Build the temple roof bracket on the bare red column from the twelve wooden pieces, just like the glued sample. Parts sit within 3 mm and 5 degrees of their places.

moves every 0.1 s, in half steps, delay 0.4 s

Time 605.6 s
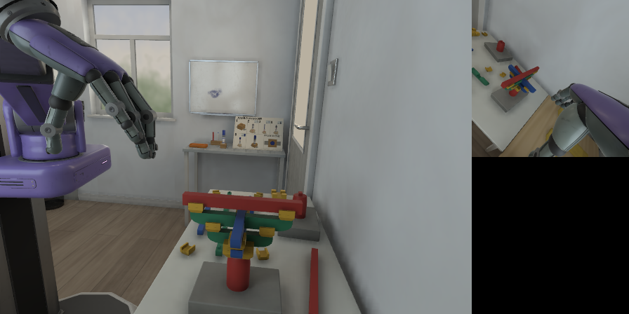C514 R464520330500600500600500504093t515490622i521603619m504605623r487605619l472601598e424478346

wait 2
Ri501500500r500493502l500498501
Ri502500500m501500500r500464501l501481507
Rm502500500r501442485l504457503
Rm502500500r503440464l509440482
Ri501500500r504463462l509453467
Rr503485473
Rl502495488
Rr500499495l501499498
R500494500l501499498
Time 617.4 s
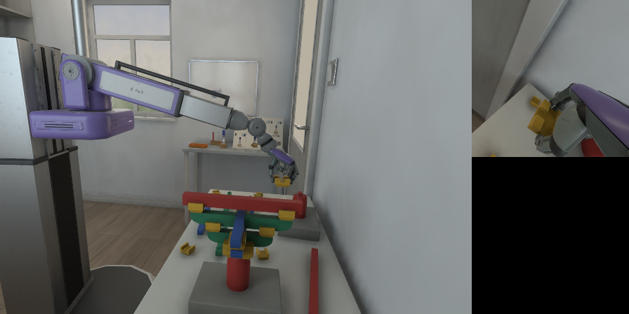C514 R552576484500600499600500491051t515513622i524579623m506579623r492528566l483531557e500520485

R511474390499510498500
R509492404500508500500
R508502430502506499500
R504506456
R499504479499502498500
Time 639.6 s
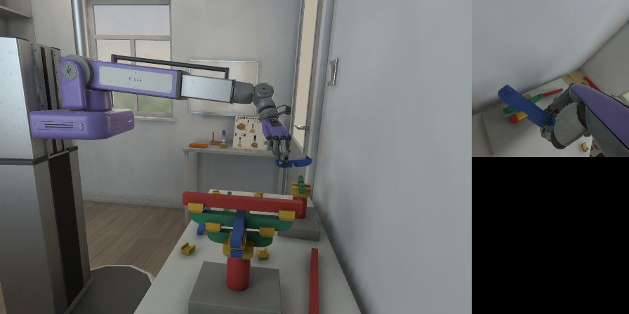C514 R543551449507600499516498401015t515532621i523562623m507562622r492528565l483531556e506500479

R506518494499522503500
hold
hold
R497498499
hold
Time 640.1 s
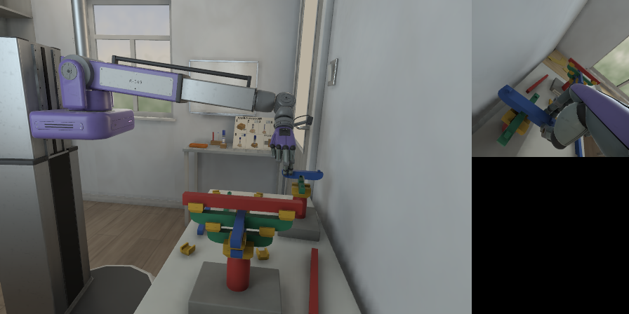C514 R547559446504600496481497402015t515532621i523562623m507562622r492528565l483531556e521506478

hold
R497504499504502505500
R497510499506504511500
R499512498
R499510498
R497508499
R498508501
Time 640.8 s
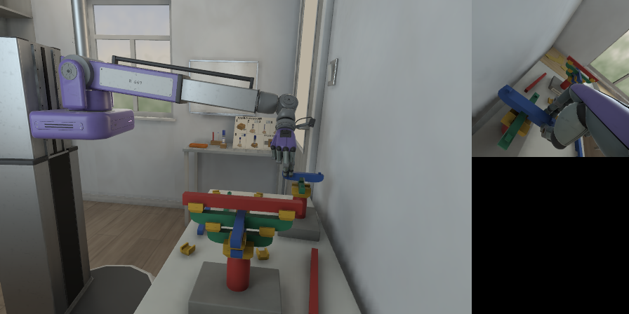C514 R546560446501600497479498402015t515532621i523562623m507562622r492528565l483531556e524507477

R496510501499500496500
R496508499499500492500
R496506499499500492500
R496506499498500494500
R496506501499500496500
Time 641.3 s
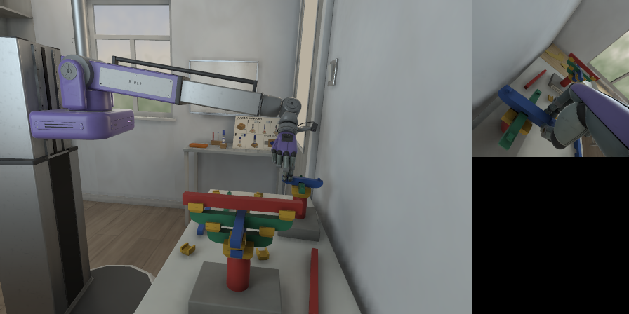C514 R547563446499600498478498402015t515532621i523562623m507562622r492528565l483531556e524510477

R497504499
R497502499
hold
hold
hold
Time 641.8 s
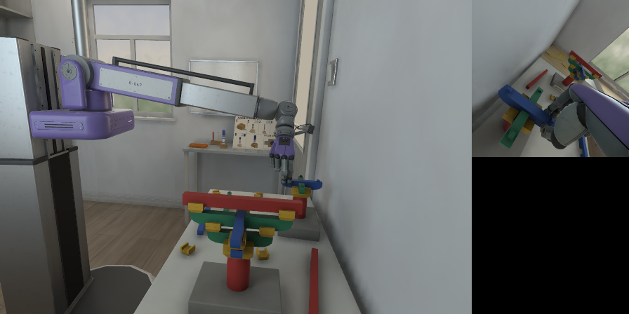C514 R546565446504600497478498402015t515532621i523562623m507562622r492528565l483531556e522512478

R499500498t501509497i500496499m499496498
R499502498t499500500i500499500m500501500r499500500
R497502499t500499500i500501500r500500501
Rr501500500
Rt501500500i500501500m500501500r500500499
Rt500499500i500502500r500500499
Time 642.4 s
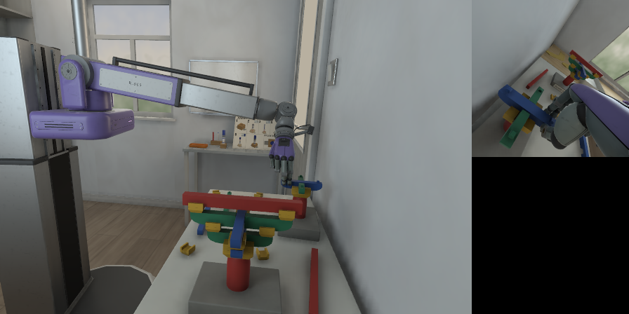C514 R546566446504600497478498402016t515531622i523562623m506562622r492528565l483531556e522513477

Rt500495500i499506500m500505500r499500500
Rt500494500i500507500m500506500r500500504l500500502
Rt500496500r499502509l499501507
R498496501t500499500i501502500l499500507
R498482501r499502507l500500510
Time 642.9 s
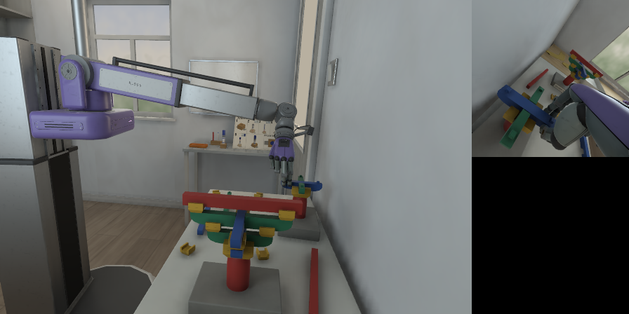C514 R546566446504600497478498402020t515529622i523564623m507564623r492528565l483531557e522513478

R497464503t500499500i500501500m500502500r500501505l500501508
R493448522500504500500t500496500i500504500m500504500r500501503l500500504
R485444548500510500500l500501502
R477480574501514502500l500501502
R472522590501518504500
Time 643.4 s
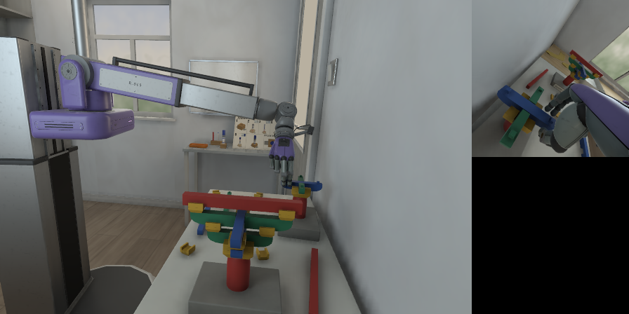C514 R546564446504600497478498402030t515525622i524570623m507570623r491531576l482531566e522510478

R473552594501518504500
R473562589503516503500l500500501
R472568586503516503500
R473572583503514501500
R474572585504512501500
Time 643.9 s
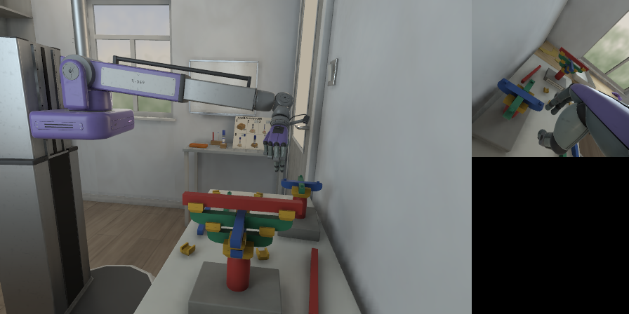C514 R541560463502600497467498406038t515521622i524574623m507574623r491532578l482532570e520509494

R473570583505510502500
R478562571505510502500
R482552559503508501500
R485536543503504501500
R490520527503502501500
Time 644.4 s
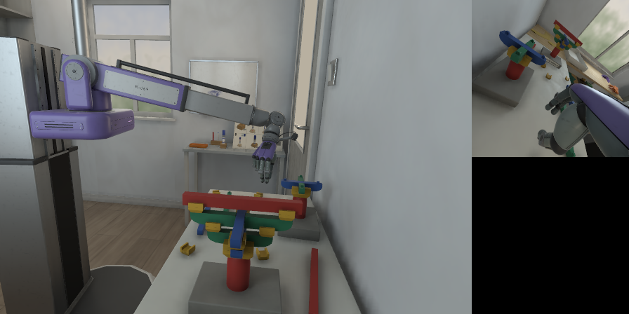C514 R534580486501600499455499411038t515521622i524574623m507574623r491532578l482532570e518525512

R494510513
hold
hold
hold
hold
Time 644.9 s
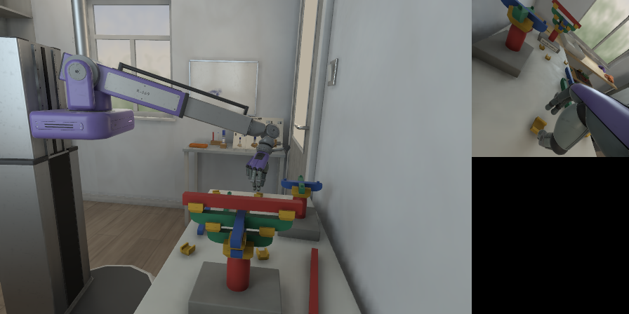C514 R531590499500600500451500413038t515521622i524574623m507574623r491532578l482532570e517533521

hold
R499496496
hold
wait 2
R497510499
R497524499499500498500
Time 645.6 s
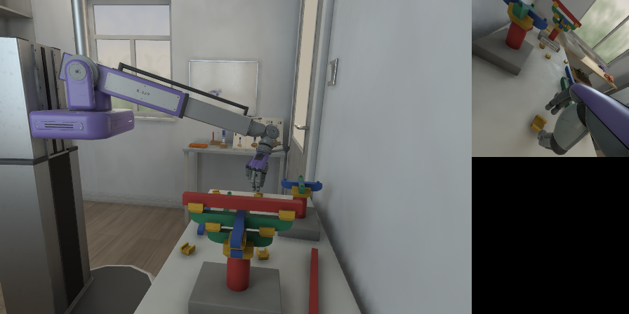C514 R530590499500600500451500413038t515521622i524574623m507574623r491532578l482532570e517533520

R499528498
R499526498t500502500i500497500m500499500
R499520498t500505500i500493500m500495500
R499514498t500508500m500492500
R499508498t500510500i500493500m500490500
R497504499t500504500i500494500m500496500
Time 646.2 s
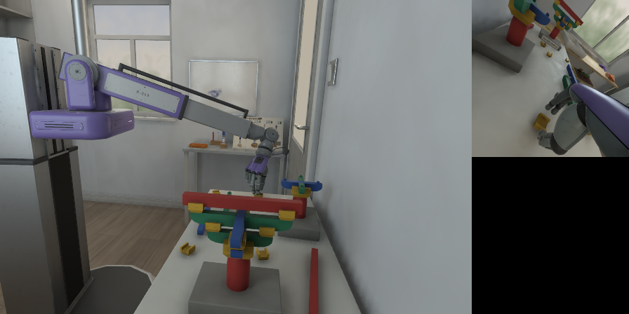C514 R531595499500600500451500413038t515521622i524574623m507574623r491532578l482532570e517538521

Rt501502499i500497499m500499499
Rt501509497i499495499m499496498r500499497l501500498
R500500500t502517494i499492498m499493497r500499496l501499496
Rt502518494i499491498m499492497r500499496l502499496
Rt502518494i499489497m500491497r500499496l502500496
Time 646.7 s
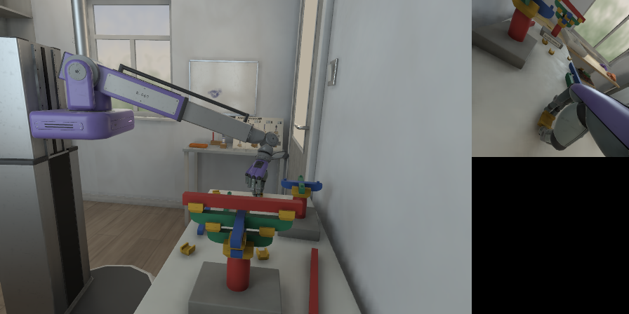C514 R530599499500600500451500413025t515527623i524566623m507567623r491532578l482532570e517540521

Rr500499496l502500496
Rr500499496l501499496
Ri498490498r500499496l500499496
R499496498r500499496l500499496
R497482499r500499496
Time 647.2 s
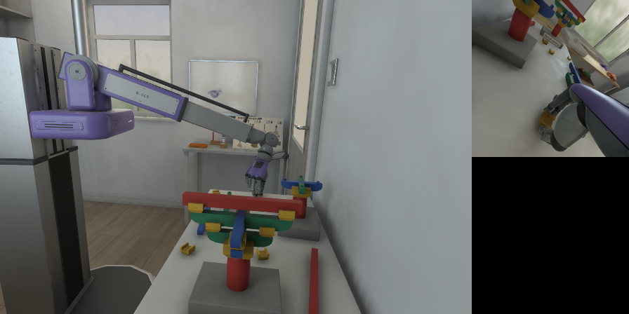C514 R531599499500600500451500413023t515528621i524566623m506566622r491530574l483531565e517540521

R499462496r500499496l500500498
R502436487r500500496
R504418473500498500500
R510412450500492500500
R516418429500488500500r500500497l501501500
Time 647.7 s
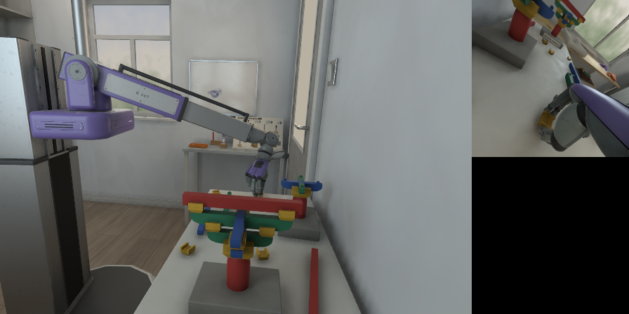C514 R531596499500600500451500413023t515528622i524566623m507566622r492529568l483530559e517537521

R521426414498486501500
R522430410498486501500
R524432409498484501500
R523436407497482499500
R523444406496482499500
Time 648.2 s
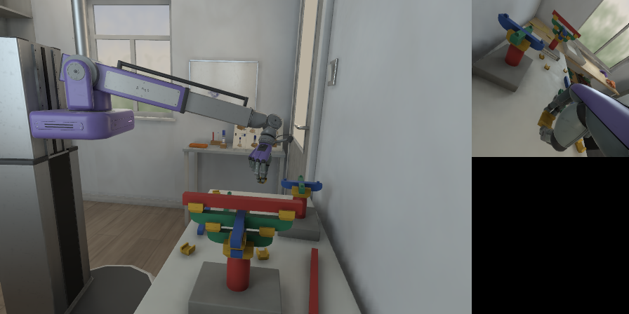C514 R534575487500600500456500410023t515528622i524566623m507566622r492528565l483531557e518518508

R524450403496482499500
R520462411497484499500
R518472422497486499500
R513486445497490499500
R507494464
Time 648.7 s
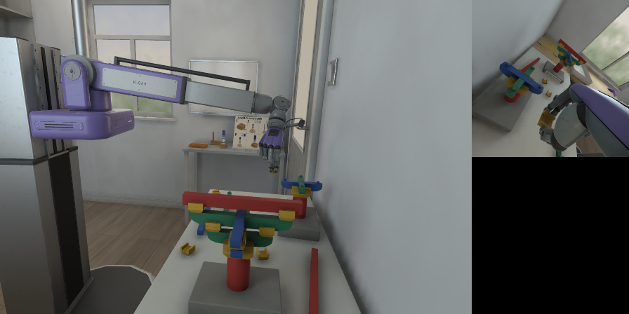C514 R540559462499600499471499404023t515528622i524566623m507566622r492528565l483531556e520505488

R502498482500498500500
hold
hold
hold
R498498501499500498500
